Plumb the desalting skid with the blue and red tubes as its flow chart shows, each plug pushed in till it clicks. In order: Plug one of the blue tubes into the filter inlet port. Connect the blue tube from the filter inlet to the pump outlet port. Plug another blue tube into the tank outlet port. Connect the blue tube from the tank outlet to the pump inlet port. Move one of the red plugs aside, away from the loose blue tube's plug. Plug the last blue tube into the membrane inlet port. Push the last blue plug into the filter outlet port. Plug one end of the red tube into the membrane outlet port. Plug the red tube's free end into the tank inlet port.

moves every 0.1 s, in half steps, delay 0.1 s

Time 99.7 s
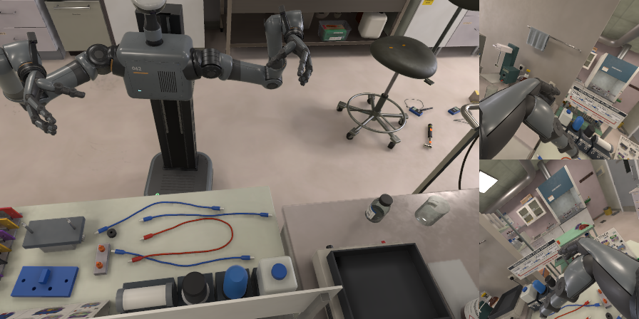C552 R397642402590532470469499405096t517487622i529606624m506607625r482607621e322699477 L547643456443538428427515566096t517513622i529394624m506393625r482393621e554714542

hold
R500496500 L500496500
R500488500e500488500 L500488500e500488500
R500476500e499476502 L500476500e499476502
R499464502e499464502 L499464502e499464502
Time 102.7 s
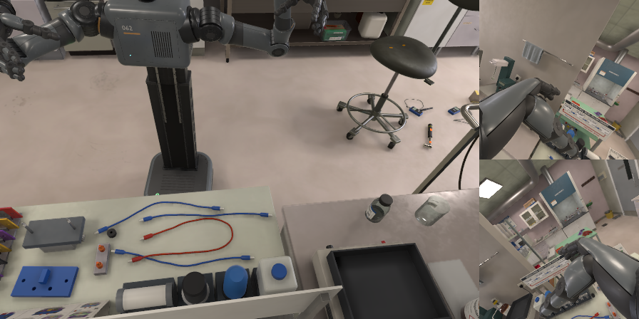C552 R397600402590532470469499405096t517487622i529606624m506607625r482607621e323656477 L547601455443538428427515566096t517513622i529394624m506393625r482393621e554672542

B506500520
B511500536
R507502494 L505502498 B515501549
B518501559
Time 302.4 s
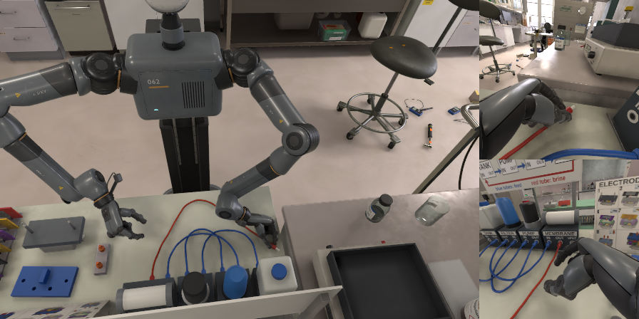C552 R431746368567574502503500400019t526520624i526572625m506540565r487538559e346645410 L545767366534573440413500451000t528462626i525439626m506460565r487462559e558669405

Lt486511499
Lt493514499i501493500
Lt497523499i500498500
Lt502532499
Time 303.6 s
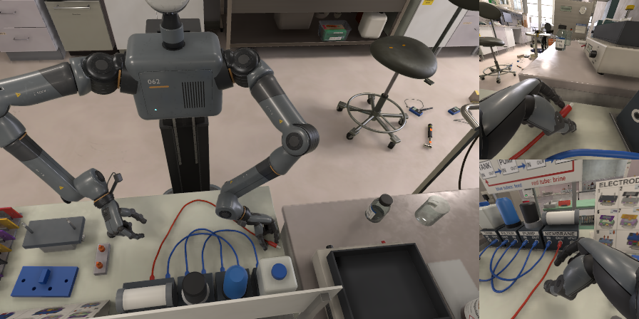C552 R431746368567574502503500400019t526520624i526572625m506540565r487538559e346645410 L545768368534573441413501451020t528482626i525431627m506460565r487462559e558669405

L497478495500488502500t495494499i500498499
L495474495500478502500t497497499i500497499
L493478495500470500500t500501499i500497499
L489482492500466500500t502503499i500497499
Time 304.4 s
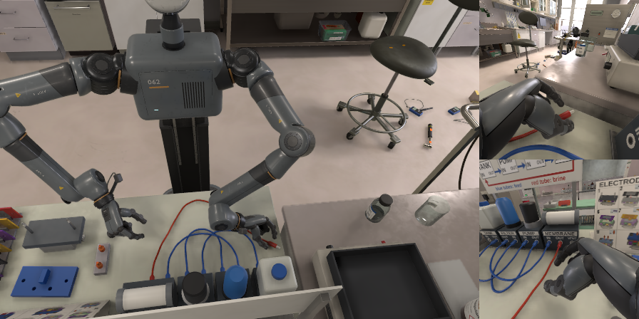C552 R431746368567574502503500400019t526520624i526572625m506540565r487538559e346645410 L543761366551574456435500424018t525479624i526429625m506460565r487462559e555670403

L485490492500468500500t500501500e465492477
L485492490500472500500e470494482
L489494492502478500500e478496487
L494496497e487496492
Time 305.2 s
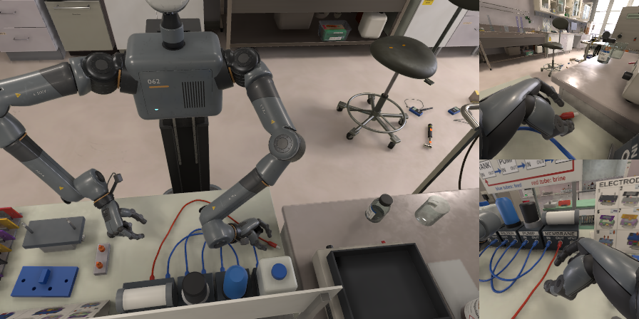C552 R431746368567574502503500400019t526520624i526572625m506540565r487538559e346645409 L539758364562574473460500409019t525480624i526429625m506460565r487462559e547669398

L523514507500498500500
L529528508
L529540508498498500500
L517540506498498498500
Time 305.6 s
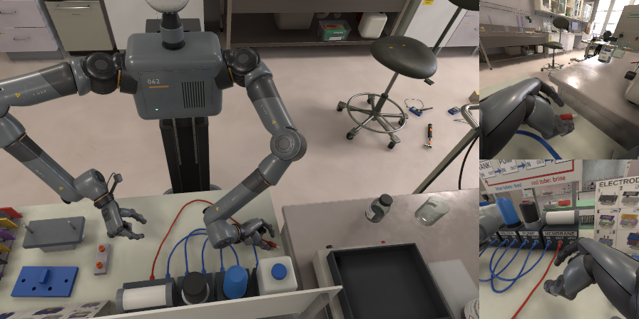C552 R431746368567574502503500400019t526520624i526572625m506540565r487538559e346645409 L543761365562574474460500408019t525480624i526429625m506460565r487462559e549670400

L506534503500498500500
L500524500
L500514500500500500500
Lt497501500
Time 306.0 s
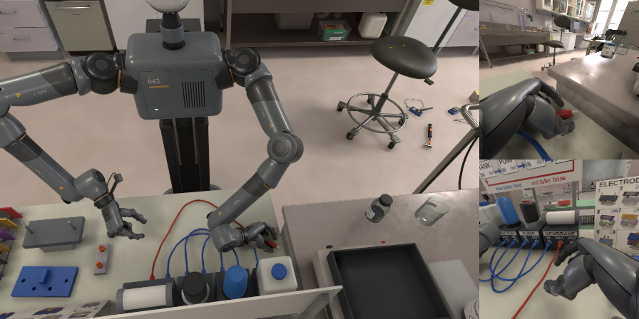C552 R431746368567574502503500400019t526520624i526572625m506540565r487538559e346645409 L546768366563573474462500408018t527479624i526429625m506460565r487462559e547675401

L502510502t496502500
Lt494502500i500499500
Lt492503500
Lt490503500i500498500
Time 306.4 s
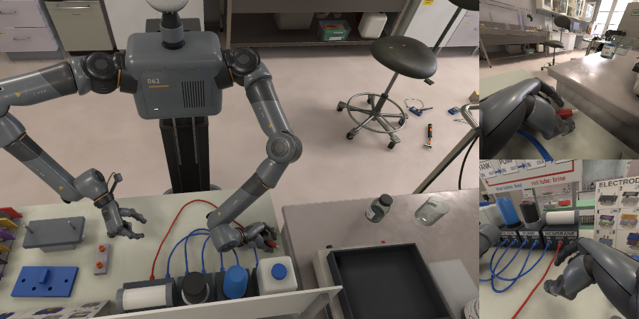C552 R431746368567574502503500400019t526520624i526572625m506540565r487538559e346645409 L546768366563573474462500408018t527479624i526429625m506460565r487462559e546675401

L500504502t489503500i500497500
L500498502t488503500
L500498502i500501500
Lt493501501
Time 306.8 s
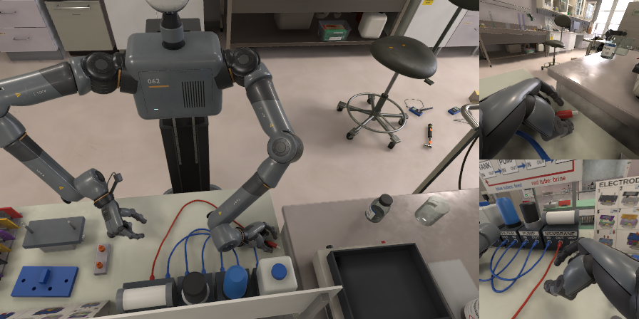C552 R431746368567574502503500400019t526520624i526572625m506540565r487538559e346645409 L546768366563573473462499408021t523480624i526426625m506460565r487462559e547674401

Lt498501501
Lt503500501
Lt507501500i499506500
Lt508494500i499507501
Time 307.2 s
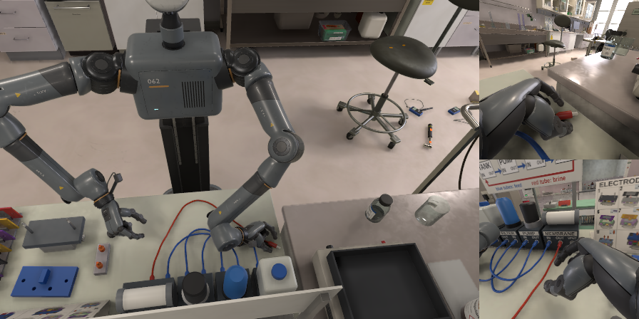C552 R431746368567574502503500400019t526520624i526572625m506540565r487538559e346645409 L546767366563573473462499408020t522480624i526428625m506460565r487462559e548674401

Lt505482500i499507501
Lt499482500i499508500
Lt496488499i499508499
hold
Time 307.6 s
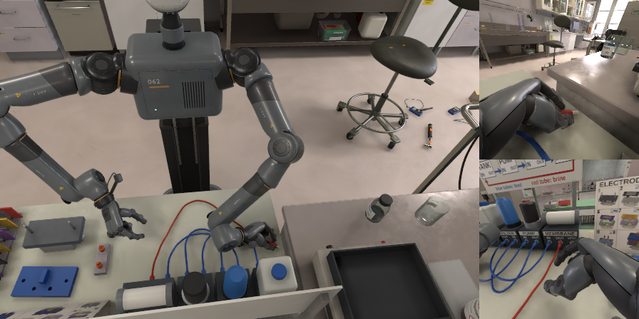C552 R431746368567574502503500400019t526520624i526572625m506540565r487538559e346645409 L546768366563574474462500408002t529467625i525436626m506460565r487462559e547674401

Lt495496499i499508498
Lt495496499i499509498
Lt495495499
Lt496494499
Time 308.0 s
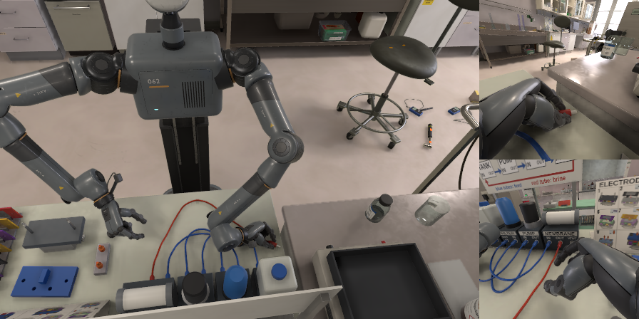C552 R431746368567574502503500400019t526520624i526572625m506540565r487538559e346645409 L546768366563573474462500408000t524466625i525440625m506460565r487462559e547674401

Lt497494499i499506498
Lt499493498
hold
hold
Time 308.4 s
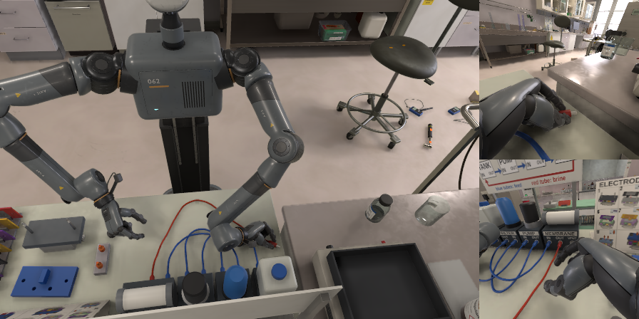C552 R431746368567574502503500400019t526520624i526572625m506540565r487538559e346645409 L546767366563573474462500408000t524466625i525440626m506460565r487462559e547674401

L500496500495502503500
L500488498491506507500
L503476492485512510500t503494498
L504468488480518513500t505494498
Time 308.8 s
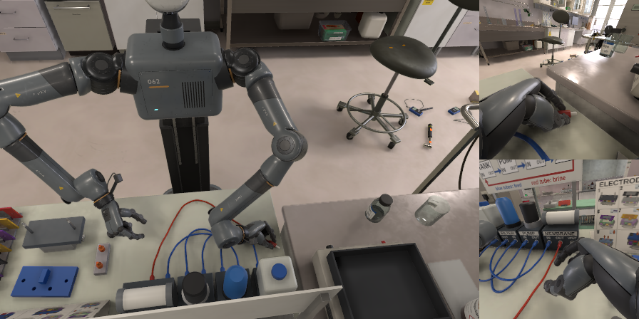C552 R431746368567574502503500400019t526520624i526572625m506540565r487538559e346645409 L546766365559574468459494409000t523466625i525440626m506460565r487462559e550672401

L502468488480524513500t506494498
L500474488484528514500t503494499
L500482486486532512500t499494499e534462515
L502486484488534513500t494494499e532464516
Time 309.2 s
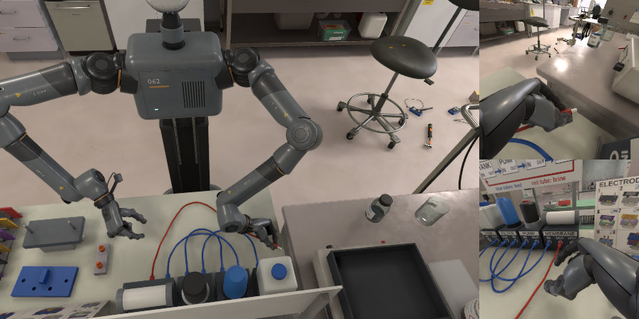C552 R431746368567574502503500400019t526520624i526572625m506540565r487538559e346645409 L545760362543574449444477420000t528466625i525441625m506460565r487462559e560663404

L502490486490534511500
L502492486490534511500
L502494486492536511500
L504496486495536509500
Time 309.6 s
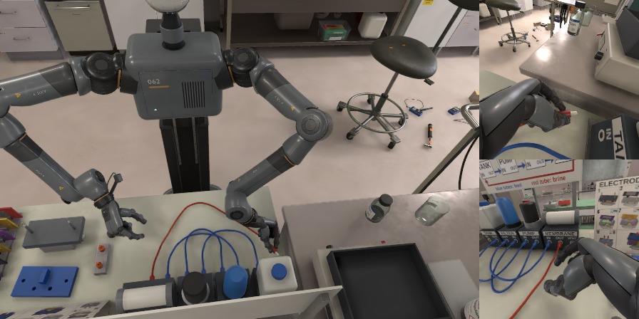C552 R431746368567574502503500400019t526520624i526572625m506540565r487538559e346645409 L545758358522573435428467439000t522466625i525441625m506460565r487462559e566657408

L504498486495536509500
L504500486495536509500
L504500488497536510500
L504502488499534510500
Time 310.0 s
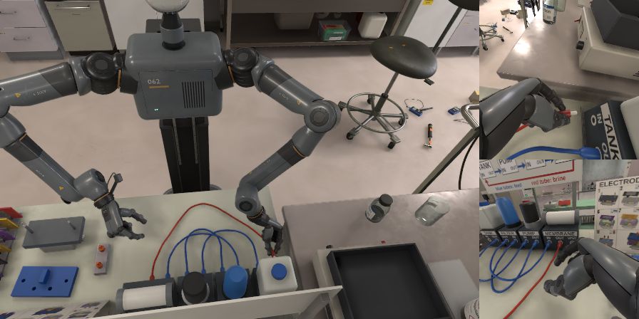C552 R431746368567574502503500400019t526520624i526572625m506540565r487538559e346645409 L545757355498571430417460462000t522466625i525441625m506460565r487462559e572653414

L504502488499530508500
L503502492499522506500
L501500496499512504500
hold
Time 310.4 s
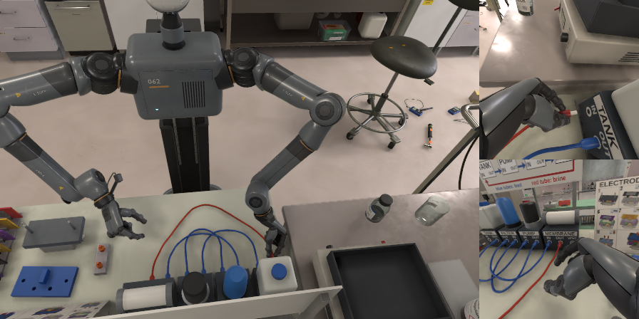C552 R431746368567574502503500400019t526520624i526572625m506540565r487538559e346645409 L544758353481570432413455478000t522466625i525441625m506460565r487462559e576650418

L500500500500502500500
hold
hold
hold
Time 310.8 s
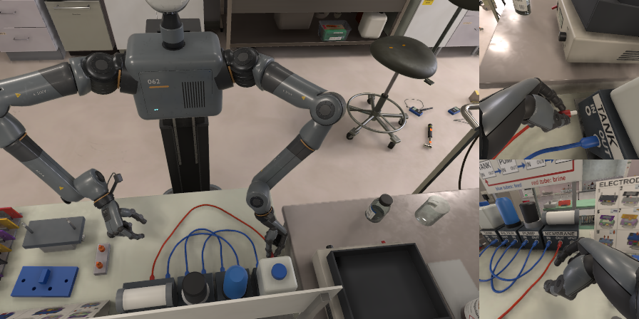C552 R431746368567574502503500400019t526520624i526572625m506540565r487538559e346645409 L544758353480570432413455480000t522466625i525441625m506460565r487462559e576650419

hold
L501496490506500501500
L503492480512502502500
L503490476514502502500
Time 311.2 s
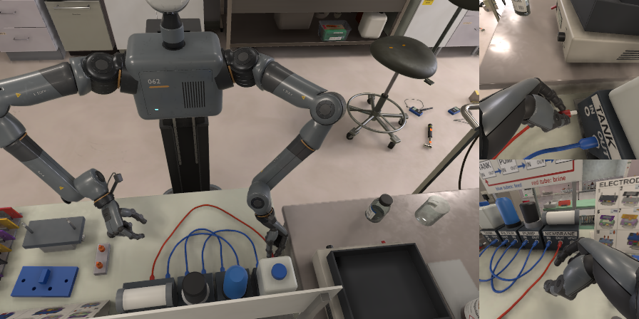C552 R431746368567574502503500400019t526520624i526572625m506540565r487538559e346645409 L545757352479572434413455479000t522466625i525441625m506460565r487462559e576649418

L501492478514502502500
L502494482
L502496486
L502498488
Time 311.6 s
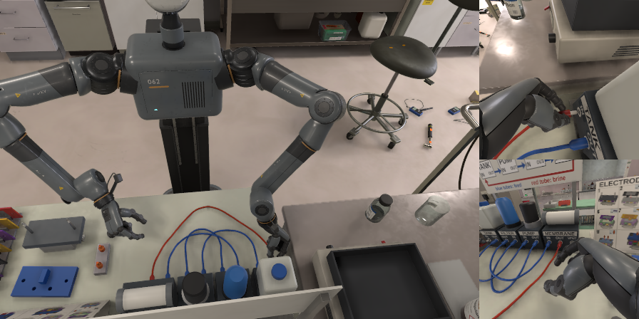C552 R431746368567574502503500400019t526520624i526572625m506540565r487538559e346645409 L545756348478577440413456476000t522466625i525441625m506460565r487462559e574646416

L501500490
L501500494
hold
hold
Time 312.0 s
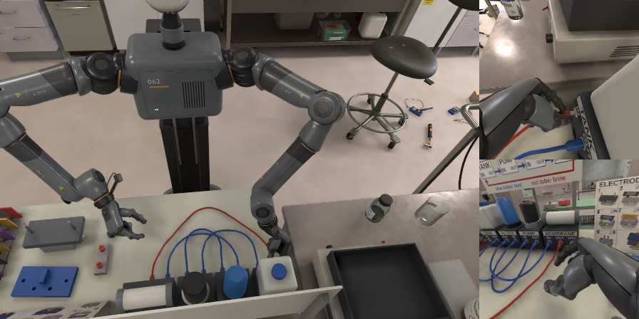C552 R431746368567574502503500400019t526520624i526572625m506540565r487538559e346645409 L545756346478577440413456476000t522466625i525441625m506460565r487462559e573646415

L501500492
L502500484
L500498482
L500498484
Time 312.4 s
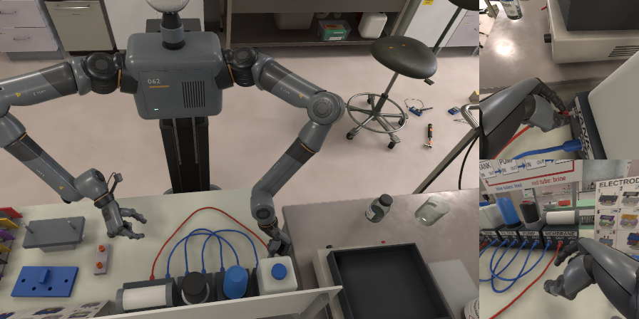C552 R431746368567574502503500400019t526520624i526572625m506540565r487538559e346645409 L545756345478577440413456476000t520466625i525441625m506460565r487462559e573646414

L502500488
hold
hold
L503496494
L503494494
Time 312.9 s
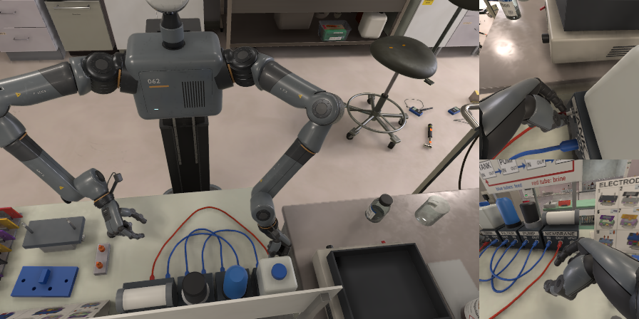C552 R431746368567574502503500400019t526520624i526572625m506540565r487538559e346645409 L545756344478577440413456476000t520465625i524442625m506460565r487462559e572646414

L503498494
L503502496
L505502497500500500500
L506500497
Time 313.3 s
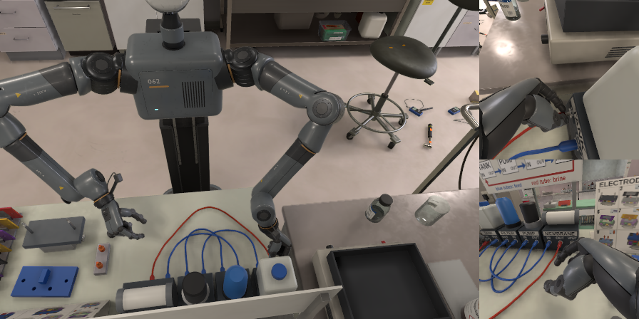C552 R431746368567574502503500400019t526520624i526572625m506540565r487538559e346645409 L546755343478577440413456476000t520465625i524442625m506460565r487462559e572646414

L507498495
Lt506496499
L503498496500500500500t511496499
L500498498t513497499
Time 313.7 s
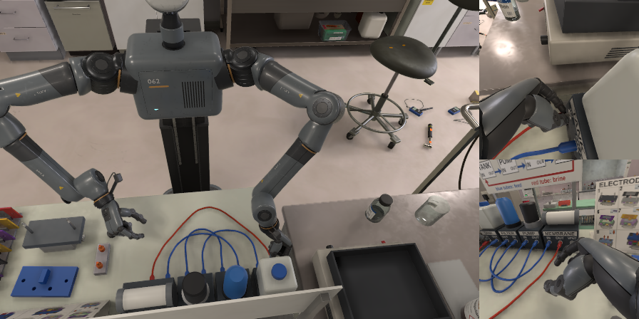C552 R431746368567574502503500400019t526520624i526572625m506540565r487538559e346645409 L546755343478577440413456476000t520465625i524443625m506460565r487462559e573646414

L498500500t508498499
L501500496t505499499
L501502494t501499500
L503504494t497499500
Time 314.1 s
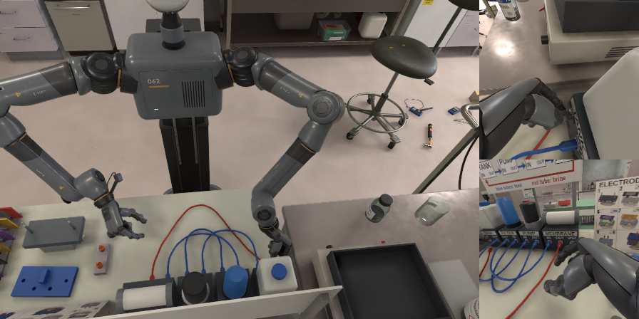C552 R431746368567574502503500400019t526520624i526572625m506540565r487538559e346645409 L546755343477577440413456477000t529462624i524446624m506460565r487462559e573646414

L505504495t494499500
L505502497t493499500
L504500499t494499500
L502496500t500499500
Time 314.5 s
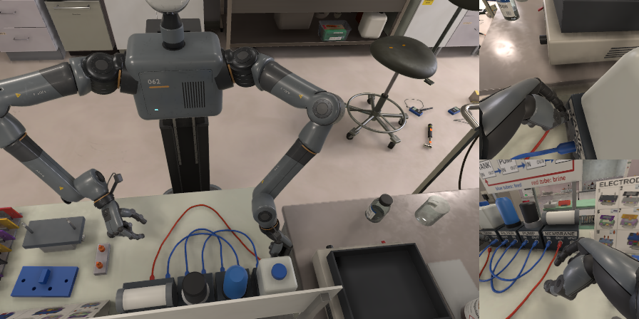C552 R431746367567574502503500400019t526520624i526572625m506540565r487538559e346645409 L546756342478577440413456476000t522461624i524446624m506460565r487462559e573646414

L500498502t503499500
L498500502t504500500
hold
hold
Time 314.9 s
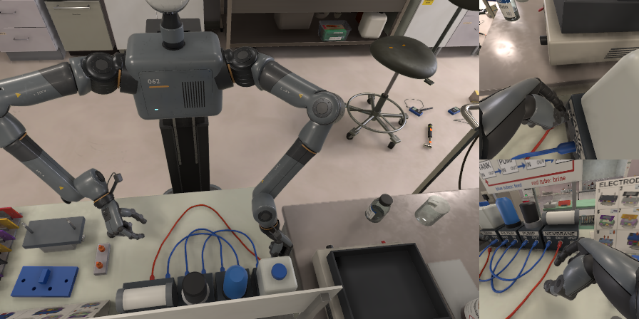C552 R431746368567574502503500400019t526520624i526572625m506540565r487538559e346645409 L546755342478577440413456476000t524461624i524446624m506460565r487462559e573646414

L496500514499498496500
L492502527499498490500t502499500
L489504533499494480500
L488506531496492471500t500499500
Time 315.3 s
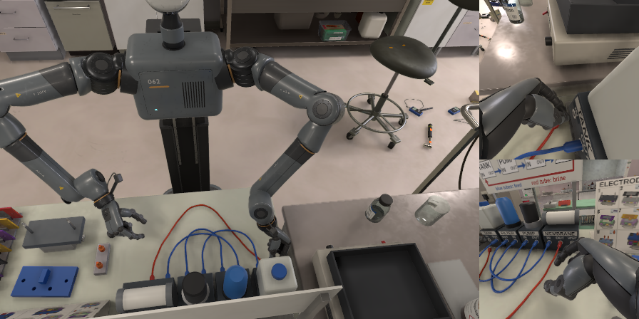C552 R431746368567574502503500400019t526520624i526572625m506540565r487538559e346645409 L546756345481577440412459476000t525461624i524446624m506460565r487462559e573646414

L486508528496492467500t500499499
L484508526496492467500
L485508524499490466500
L485508524498490467500
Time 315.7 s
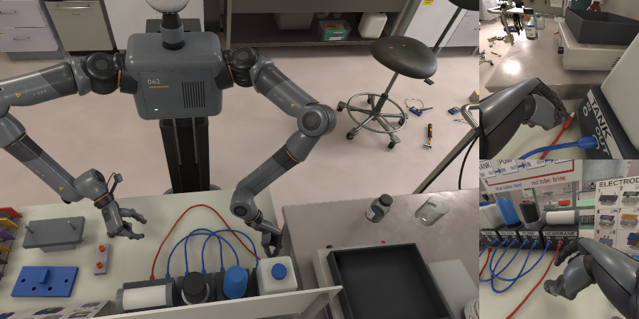C552 R431746368567574502503500400019t526520624i526572625m506540565r487538559e346645409 L543757352505577437406482471000t525461624i524446624m506460565r487462559e566651408

L485508520498492473500
L490506515499494480500
L495504509
L497502504501498496500
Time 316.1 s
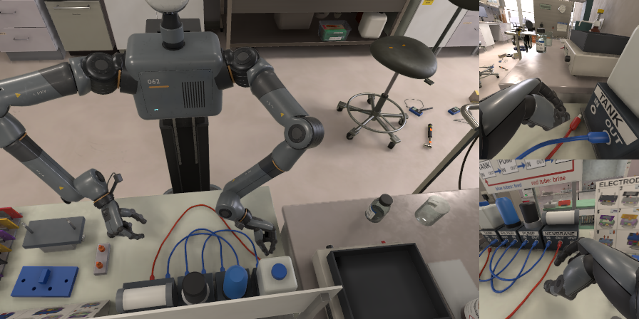C552 R431746368567574502503500400019t526520624i526572625m506540565r487538559e346645409 L541758356523574436406499466000t525461624i524446624m506460565r487462559e558658402

hold
hold
Lt500509500i501492501
Lt500517500i501493500
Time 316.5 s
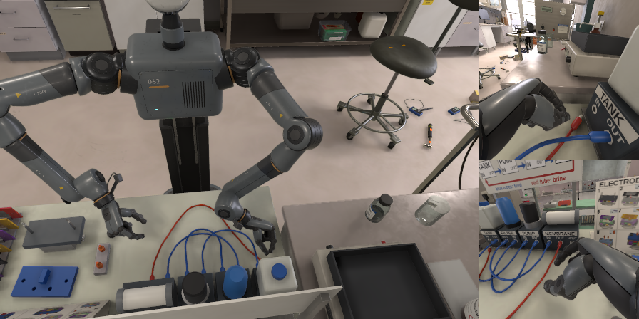C552 R431746368567574502503500400019t526520624i526572625m506540565r487538559e346645409 L541758356524574437406500465000t525461624i524446624m506460565r487462559e557659401

Lt500517500i501493500
Li501492500
Li501490501
Li501491501
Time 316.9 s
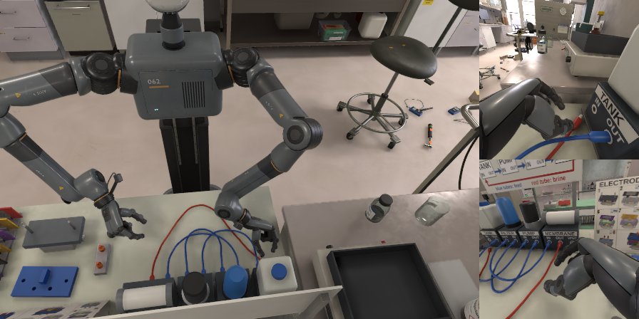C552 R431746368567574502503500400019t526520624i526572625m506540565r487538559e346645409 L541758356524574437406500465015t525479624i525435624m506460565r487462559e557659401

hold
hold
hold
hold
L511504491
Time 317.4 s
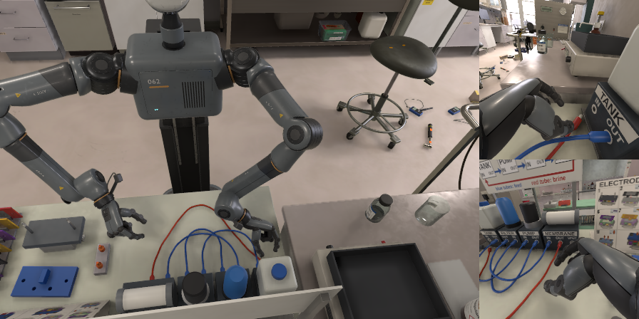C552 R431746368567574502503500400019t526520624i526572625m506540565r487538559e346645409 L541758356524574437406500465019t525480624i526428625m506460565r487462559e557659401

L519510482500496500500
L518520472500494500500
L511528465500492502500
L500532470500492500500
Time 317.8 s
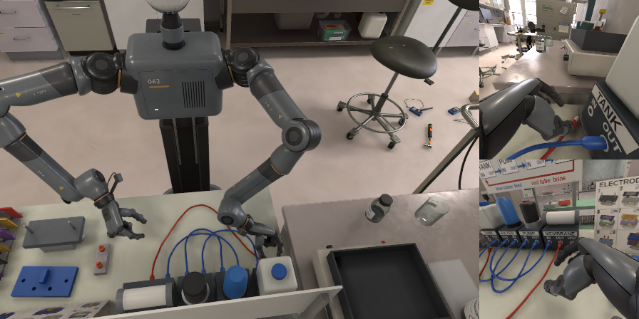C552 R431746368567574502503500400019t526520624i526572625m506540565r487538559e346645409 L545762351526574437407500462019t525480624i526428625m506460565r487462559e556661401

L491532479500494500500
L491524489500496500500
L495516495
L498512498500498500500
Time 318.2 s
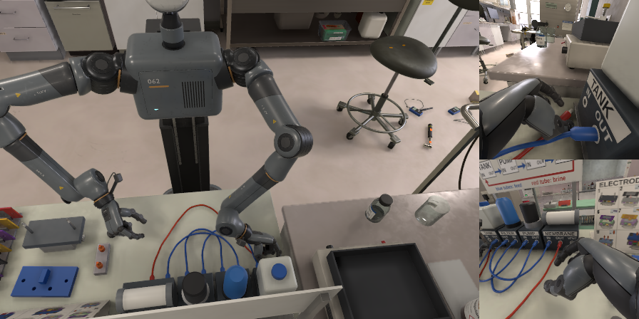C552 R431746368567574502503500400019t526520624i526572625m506540565r487538559e346645409 L544767347528573438409499458019t526479624i526428625m506460565r487462559e551666400

hold
hold
hold
Lt499492500i499507500
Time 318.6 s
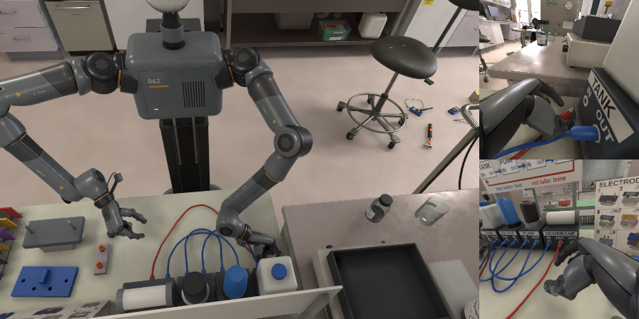C552 R431746368567574502503500400019t526520624i526572625m506540565r487538559e346645409 L544767347528573438409498458019t527479624i526428625m506460565r487462559e551667400

Lt498483501i499507501
Li499507501
Lt498490500i499509500
Lt499491498i499509498
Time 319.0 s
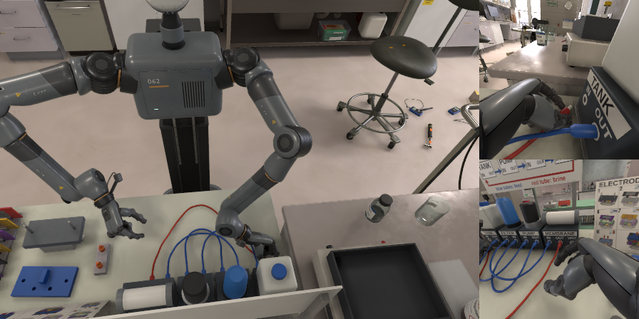C552 R431746368567574502503500400019t526520624i526572625m506540565r487538559e346645409 L543768347528573438409499458002t526466625i525435626m506460565r487462559e551667400

Lt498489496i499514496
R502500500
Lt498488496i499512497
Lt499486495
